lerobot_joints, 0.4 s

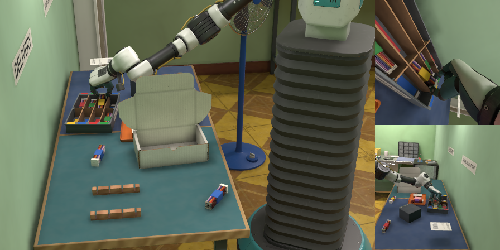R joints 9 48 49 -2 -63 47, 258 -771 57, -48 -24 -84, 40 -92 3, 12, tips 16 27 124, 17 63 126, 6 45 62, -10 43 56, -22 42 51. Torso joints 420. Base. Camera 1870 244 881, -82 -34 -46, -38 93 -1
{"j1.pos": 8.9, "j2.pos": 47.9, "j3.pos": 49.3, "j4.pos": -2.1, "j5.pos": -63.2, "j6.pos": 46.6, "grip.pos": 12, "thumb_x.pos": 16.2, "thumb_y.pos": 27.0, "thumb_z.pos": 124.2, "index_x.pos": 17.0, "index_y.pos": 62.6, "index_z.pos": 126.1, "middle_x.pos": 6.1, "middle_y.pos": 44.9, "middle_z.pos": 62.2, "ring_x.pos": -10.1, "ring_y.pos": 43.4, "ring_z.pos": 55.7, "little_x.pos": -21.9, "little_y.pos": 41.6, "little_z.pos": 50.6, "t1.pos": 419.8, "forward.pos": 0.0, "left.pos": 0.0, "turn_left.pos": 0.0}

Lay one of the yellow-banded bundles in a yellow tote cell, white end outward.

{"j1.pos": 8.8, "j2.pos": 47.9, "j3.pos": 49.3, "j4.pos": -2.1, "j5.pos": -63.1, "j6.pos": 46.7, "grip.pos": 46, "thumb_x.pos": 15.5, "thumb_y.pos": 5.5, "thumb_z.pos": 124.1, "index_x.pos": 16.4, "index_y.pos": 83.8, "index_z.pos": 124.9, "middle_x.pos": 6.1, "middle_y.pos": 42.7, "middle_z.pos": 70.2, "ring_x.pos": -10.0, "ring_y.pos": 41.6, "ring_z.pos": 61.1, "little_x.pos": -21.4, "little_y.pos": 39.9, "little_z.pos": 55.4, "t1.pos": 419.7, "forward.pos": -0.1, "left.pos": -0.2, "turn_left.pos": 0.0}
